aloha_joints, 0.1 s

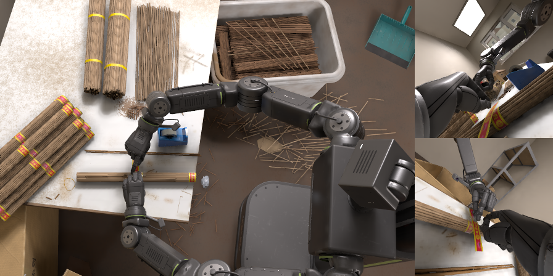R joints 56 29 -50 61 100 -59 -61, 640 -120 607, 11 29 -95, 35 88 31, 0, tips 27 66 79, 24 92 102, 5 34 54, -8 31 50, -19 31 46. L joints 74 9 -117 39 -143 -54 -128, 628 -66 614, 17 -77 -62, -13 60 -79, 0, tips 11 -34 105, 14 -44 106, 5 -38 53, -9 -36 47, -18 -35 43. Torso joints 430. Camera 500 292 2024, -5 -34 -94, -99 -13 10
[1.290, 0.157, -2.039, 0.676, -2.496, -0.940, -2.237, 0.00, 0.011, -0.034, 0.105, 0.014, -0.044, 0.106, 0.005, -0.038, 0.053, -0.009, -0.036, 0.047, -0.018, -0.035, 0.043, 0.981, 0.505, -0.872, 1.056, 1.739, -1.022, -1.059, 0.00, 0.027, 0.066, 0.079, 0.024, 0.092, 0.102, 0.005, 0.034, 0.054, -0.008, 0.031, 0.050, -0.019, 0.031, 0.046, 0.430]

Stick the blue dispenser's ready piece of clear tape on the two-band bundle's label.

[1.277, 0.147, -2.040, 0.653, -2.498, -0.949, -2.238, 0.00, 0.014, -0.055, 0.096, 0.018, -0.023, 0.097, 0.005, -0.038, 0.053, -0.009, -0.036, 0.047, -0.018, -0.034, 0.044, 0.966, 0.483, -0.870, 1.021, 1.737, -1.009, -1.094, 0.00, 0.027, 0.066, 0.079, 0.024, 0.093, 0.102, 0.005, 0.033, 0.055, -0.008, 0.031, 0.050, -0.019, 0.032, 0.046, 0.430]
